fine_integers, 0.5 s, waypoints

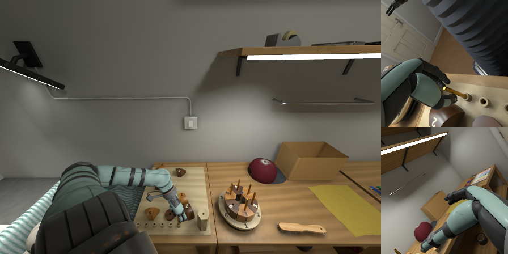R 319 -273 1076, 49 87 -2, 87 -49 6, 81, tips 13 -10 103, 18 89 104, 3 90 105. L 231 341 890, 0 -1 -100, -10 99 -1, 22, tips 12 -22 104, 17 -57 105, 3 -57 105. Base. Head 46 28. Camera 63 67 1538, 60 64 -48, 72 -69 -1
31914,-27275,107579,-15799,-9911,-16065,8060,1260,-1036,10329,1783,8902,10426,340,8965,10527,23080,34050,88974,-1634,31372,-99,2210,1227,-2202,10406,1729,-5653,10484,308,-5690,10510,0,0,0,8090,4887

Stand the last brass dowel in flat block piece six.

31947,-27273,107568,-15792,-9892,-16063,8060,1258,-1031,10331,1784,8896,10429,337,8961,10529,23130,34078,88948,-1642,31287,30,1373,1227,-2602,10406,1729,-5353,10484,308,-5082,10513,43,-39,2,8077,4885
